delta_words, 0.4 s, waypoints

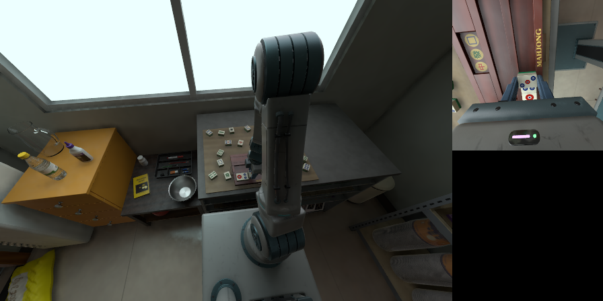R 131 672 374, -1 100 0, 13 0 -99, 39. Base. Camera 735, 0 79 61, 100 0 0

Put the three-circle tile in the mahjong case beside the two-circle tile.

R down 8 tipaway 0 close 10 B500500500
